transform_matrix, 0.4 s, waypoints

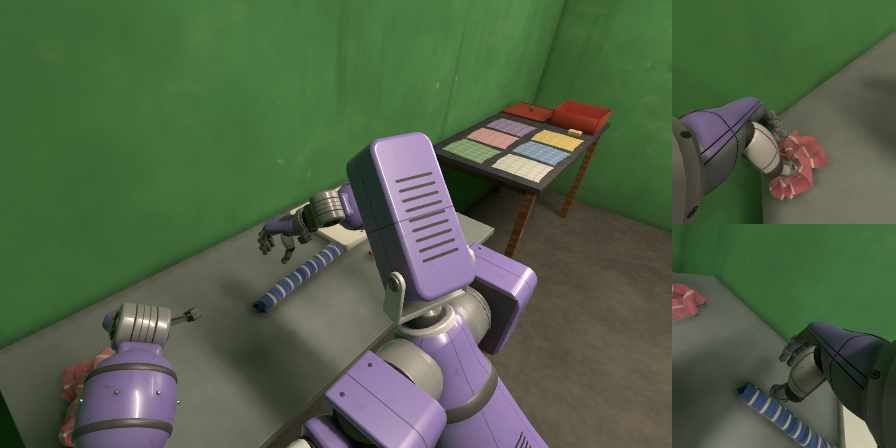R 540 -52 1062, 17 4 -98, 96 22 17, 40, tips 15 20 124, 21 75 125, 4 75 125, -12 75 122. L 516 318 1062, 17 -1 -99, -98 8 -17, 40, tips 15 -19 124, 21 -75 125, 4 -74 125, -13 -75 122. Base. Camera -81 474 1702, 52 -64 -56, -76 -65 5
right matrix: -0.221 0.961 0.169 0.540 0.975 0.217 0.040 -0.052 0.002 0.174 -0.985 1.062; gripper: 0.040; thumb: 0.015 0.020 0.124; index: 0.021 0.075 0.125; middle: 0.004 0.075 0.125; ring: -0.012 0.075 0.122
left matrix: -0.082 -0.982 0.172 0.516 -0.997 0.081 -0.013 0.318 -0.001 -0.172 -0.985 1.062; gripper: 0.040; thumb: 0.015 -0.019 0.124; index: 0.021 -0.075 0.125; middle: 0.004 -0.074 0.125; ring: -0.013 -0.075 0.122
base: 0.000 0.000 0.000

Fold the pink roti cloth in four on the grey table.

right matrix: -0.221 0.961 0.169 0.540 0.975 0.217 0.040 -0.052 0.001 0.174 -0.985 1.062; gripper: 0.039
left matrix: -0.082 -0.982 0.172 0.517 -0.997 0.081 -0.013 0.319 -0.001 -0.172 -0.985 1.062; gripper: 0.041; middle: 0.004 -0.074 0.126
base: 0.014 0.058 0.000
